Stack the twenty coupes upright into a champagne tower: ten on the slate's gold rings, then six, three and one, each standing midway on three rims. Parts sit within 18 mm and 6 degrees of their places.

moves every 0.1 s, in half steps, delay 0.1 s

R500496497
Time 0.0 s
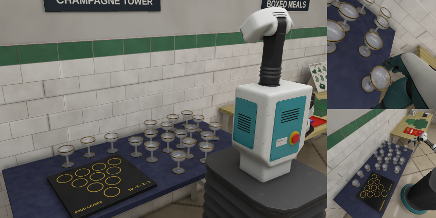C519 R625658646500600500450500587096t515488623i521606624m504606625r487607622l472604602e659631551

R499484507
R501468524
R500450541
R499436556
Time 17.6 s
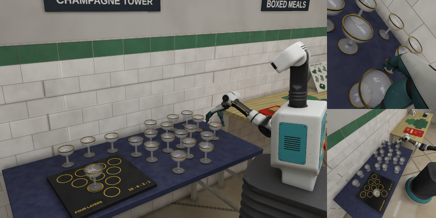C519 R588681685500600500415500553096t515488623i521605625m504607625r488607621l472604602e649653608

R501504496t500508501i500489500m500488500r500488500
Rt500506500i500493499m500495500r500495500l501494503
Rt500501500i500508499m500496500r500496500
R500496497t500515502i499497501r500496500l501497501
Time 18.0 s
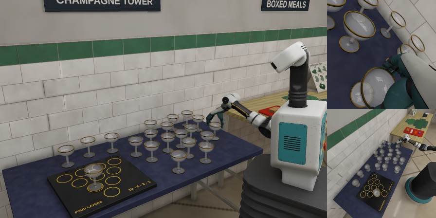C519 R588682685500600500415500553083t515497624i521594625m504595625r488595622l472595607e649653608

Rt501528501i499487502m500493500l500498501
Rt501537498i499479501m500490499
Rt502536497m500488499
R500494497t502536497i500481501m500487499
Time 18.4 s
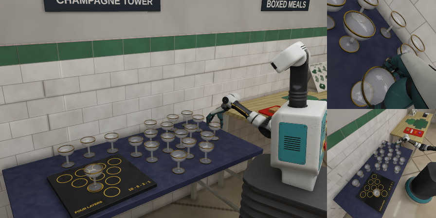C519 R588682685500600500415500553079t515502625i521596626m504596625r488592622l472593608e649653608

R501482498t502534497i500480501
R503466497t501532497i500480501r500495500
R501444496t501531498i500481501
R499430489
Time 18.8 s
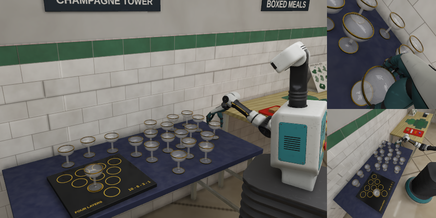C519 R588678685500600500415500553079t515502625i521596626m504596625r488591621l472593608e649652609

R494418472502494501500t500530498i500483501m500488500r500499500
R491418454500486500500t500529499i500484501m500489500
R488416442500482500500t500528499
R487422436500482500500t500527499i500485501
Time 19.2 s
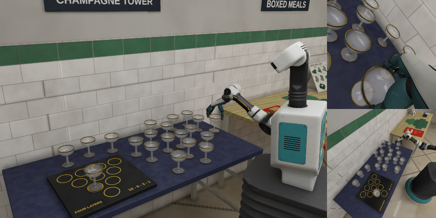C519 R586662679500600500412500548079t515501625i521596626m504596625r488591621l472593608e651648611

R489436434500484500500
R492450443500486500500
R495472465497490500500
hold
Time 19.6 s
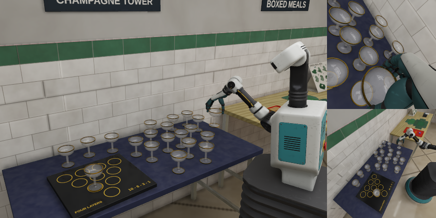C519 R584650667500600501407500538079t515501625i521596626m504595625r488591621l472593608e653647612

hold
Rt500526499
hold
B500500504
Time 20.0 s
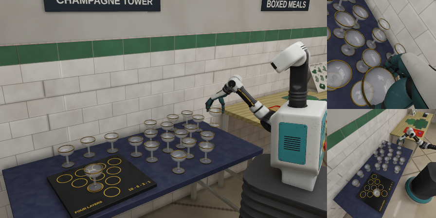C519 R583650667500600500407500537079t515501625i521596626m504595625r488591621l472593608e652646612

B500499512
Rt500525500i499486502m500490500 B500498521
B500496529
Rt500524500 B500496537
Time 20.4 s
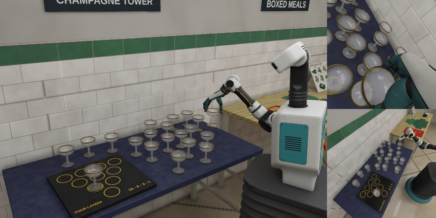C519 R576650665500600500405500533079t515501625i521596626m504595625r488591621l472593608e646646614

Rt501528499i500484501m500489500 B500495545
Rt501532498i500482501m501488500r500498500 B500494553
Rt501533498 B500494558
B500493565
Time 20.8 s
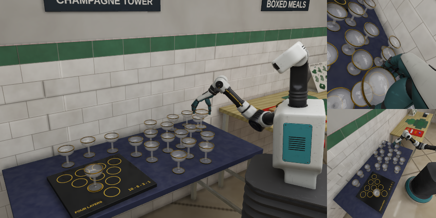C519 R554650657500600500402500519079t514501625i521595626m504595625r488590621l472593608e629647616

Rt501532498r500499500 B500492570
B501492573
B501492578
B500492580
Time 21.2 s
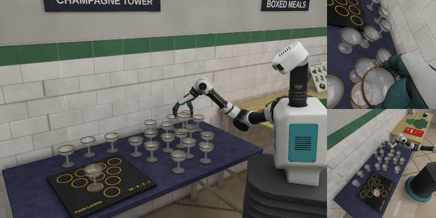C519 R524650639500600500400500497079t514501625i521595626m505595626r487590621l472593608e605647615

B500491581
R505494497502500501500 B501491583
Rt502531498i499483501m499488499 B501491583
B500491582
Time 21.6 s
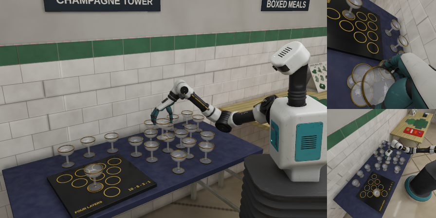C519 R494650611500600500404500473079t514501625i521595626m505595626r487590621l472593608e579647608

B500491581
B500492577
Rt501529499i500483501m500489500 B501492574
B501493568
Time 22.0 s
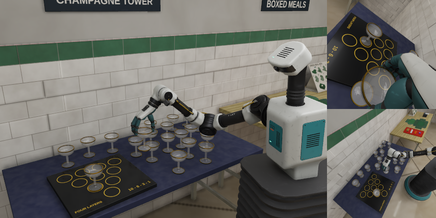C519 R473650578500600500413500451079t515501625i521596626m504595625r487590621l472593608e556647595

B500493563
B500494557
B500494550
B500495543
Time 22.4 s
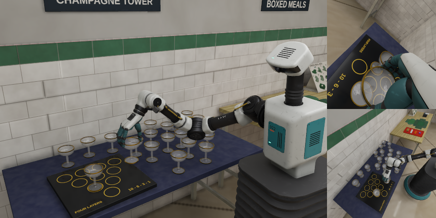C519 R463650552500600500422500437079t515501625i521595626m504595625r487590621l472593608e544647585

B500496537
B500497528
B500498519
B500499510
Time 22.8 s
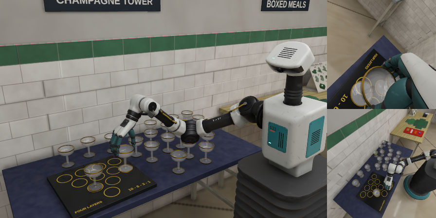C519 R458650533500600500430500428079t515501625i521595626m504595625r487590621l472593608e535647575

hold
hold
hold
Rt500529499r501499500
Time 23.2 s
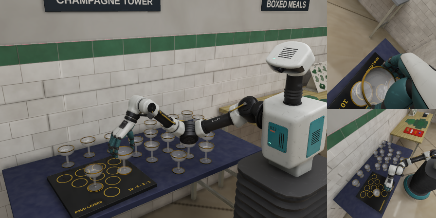C519 R458650531500600500431500428079t515501625i521595626m504595625r487590621l472593608e535647575

hold
hold
R494508498500498500500
R484522495500496500500
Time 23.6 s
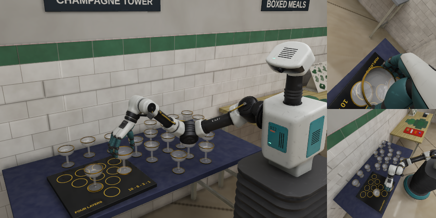C519 R457651532500600500431500427079t515501625i521595626m504595625r488590621l472593608e534647574

R472536490500494500500
R465544490500494500500
R460554489502492501500
R459560490502492501500
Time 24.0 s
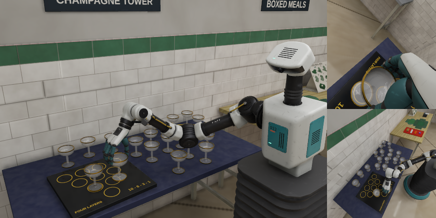C519 R450662530500600500435500424079t514501625i521595626m504595625r488590621l472593608e533649566

R466558491500494500500
R475552493499496502500
R487542497500496503500
R496534499
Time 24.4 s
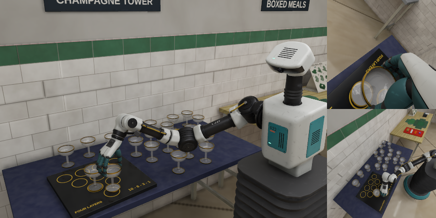C519 R443674528500600500438500421079t514501625i521595626m504595625r488590621l472593608e532649559

R500520500
R503510500t500522500i499488501m500491500
Rt500507501i500496501m500497500
R504498498t500499500i500501500m500501500r500501500l500501500
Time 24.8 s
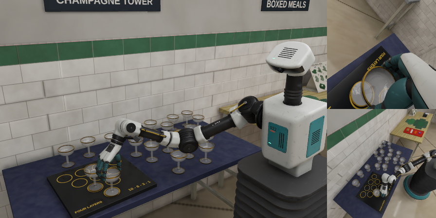C519 R443677528500600500438500421081t514500625i521596626m504595625r488590621l472593608e532650559

Rt500497500i500503500m500503500r500504500l500503499
Rt500496500m500505500r500506500l500505498
Rt501489499i500508499m500511500r500513500l500510495
Rm500509500
Rm500505500l500507496
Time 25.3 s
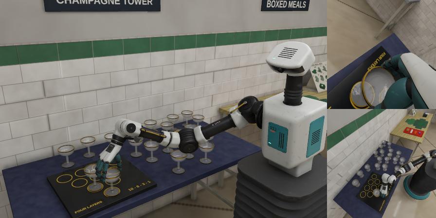C519 R443678528500600500438500421096t515491624i521602625m504604626r488600622l473599605e532650559

Rr500504500l499504498
Ri500501500
hold
hold
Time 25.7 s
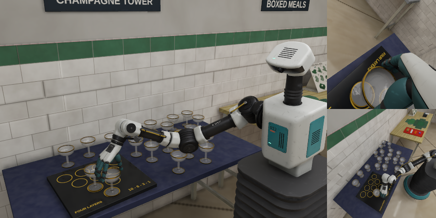C519 R443678528500600500438500421096t515488623i521606624m504606626r488606622l472604603e532650559

hold
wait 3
R504482501
R503468503
R502452507500502500500
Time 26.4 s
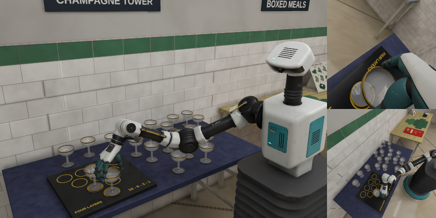C519 R443676528500600500438500421096t515488623i521605625m504606626r488607622l472604602e532649559

R499448517500504500500t500502501i500499500m500499500r500499500l500499500
R492454545500508500500
R485470570500512500500
R482484583500516500500i500503499
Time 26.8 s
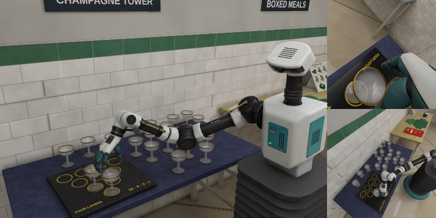C519 R442667535500600500435500424096t515489623i521600626m504606626r488606622l472603603e530645564

R482492586500516500500
R482498586500516500500
R481500585499516502500t500499500
R484500574502514501500
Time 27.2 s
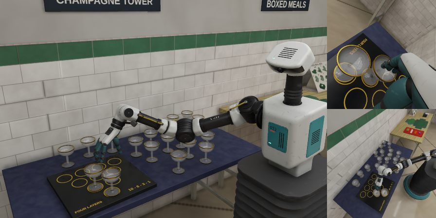C519 R437666554500600500426500432096t515490624i521602625m504606626r488605622l472603602e530639572

R490498561502510501500
R496496533500506500500
hold
R503496500
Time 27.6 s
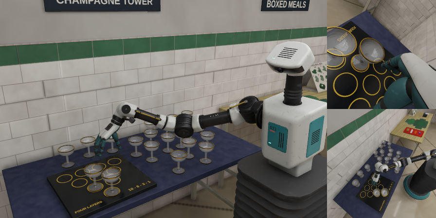C519 R434667565500600500422500437096t515489623i521602625m504606626r488605622l472603602e529636574

hold
hold
hold
B498498496
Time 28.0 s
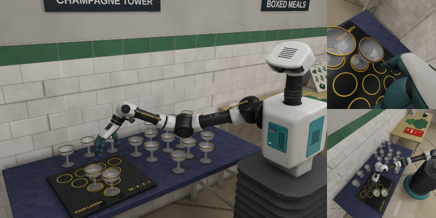C519 R434667564500600500422500437096t515489623i521602625m504606626r488605622l472603602e529636573

B494493488
B489488478
B485484469
B481480462
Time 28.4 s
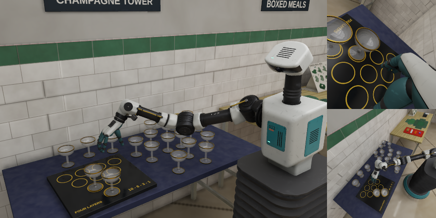C519 R438667582500600500419500442096t515489623i521602625m504606626r488605622l472603602e534636586

B477477455
B474474449
B471471443
B469470441
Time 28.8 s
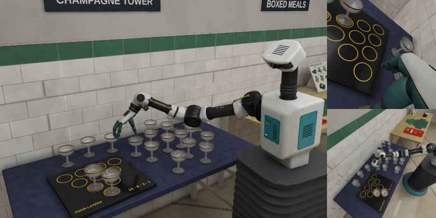C519 R454667626500600500411500455096t515489623i521602625m504606626r488605622l472603602e549636615

B468469438
B467468437
B467468437
B468469438
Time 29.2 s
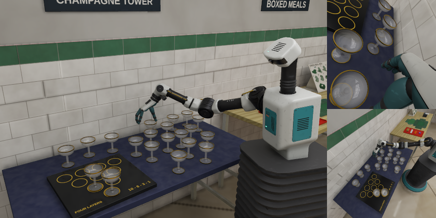C519 R484667677500600500404500472096t515489623i521602625m504606626r488605622l472603602e575636648

B470470441
B472472444
B475475451
B478478456
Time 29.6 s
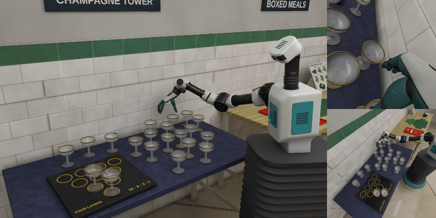C519 R517667717500600499401500489096t515489623i521602625m504606626r488605622l472603602e602636673

B482481463
B486485471
B490489480
B494494489
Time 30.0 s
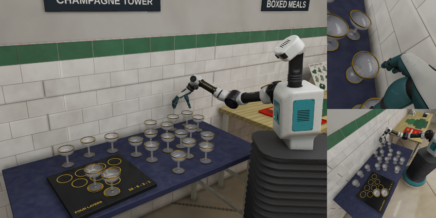C519 R538667736500600499400500498096t515489623i521602625m504606626r488605622l472603602e618637685

hold
hold
hold
hold
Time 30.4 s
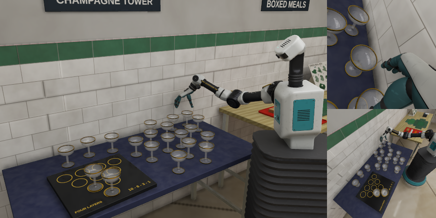C519 R539667736500600500400500498096t515489623i521602625m504606626r488605622l472603602e619636685

hold
hold
hold
hold
